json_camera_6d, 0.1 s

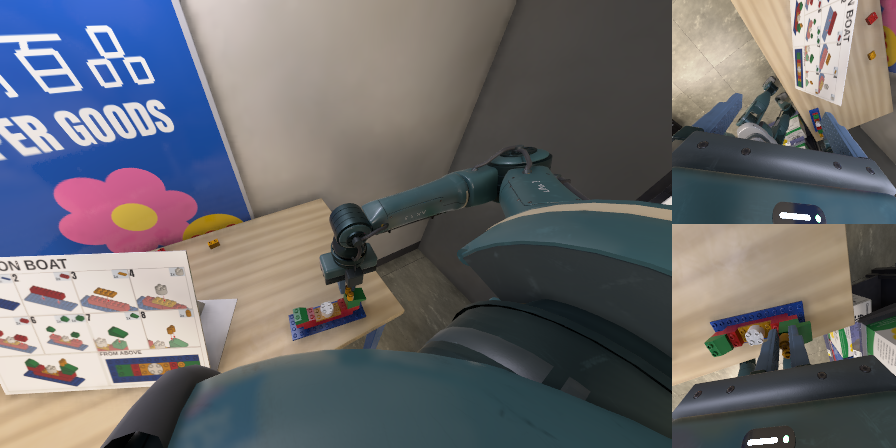R 26 149 536, 1 70 71, 95 -23 21, 15. L -402 9 75, 0 72 70, 29 -67 69, 110. Base. Head -33 45. Camera 581, 0 -71 -70
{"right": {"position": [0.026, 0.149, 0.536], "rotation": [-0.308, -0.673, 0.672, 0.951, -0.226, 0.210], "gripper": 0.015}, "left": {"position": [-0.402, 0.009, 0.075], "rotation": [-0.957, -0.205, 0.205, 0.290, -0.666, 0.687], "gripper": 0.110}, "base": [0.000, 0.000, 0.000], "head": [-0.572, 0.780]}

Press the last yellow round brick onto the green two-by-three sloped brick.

{"right": {"position": [0.026, 0.152, 0.538], "rotation": [-0.307, -0.674, 0.672, 0.951, -0.227, 0.208], "gripper": 0.000}, "left": {"position": [-0.402, 0.009, 0.075], "rotation": [-0.957, -0.205, 0.205, 0.290, -0.666, 0.687], "gripper": 0.110}, "base": [0.000, 0.000, 0.000], "head": [-0.570, 0.779]}
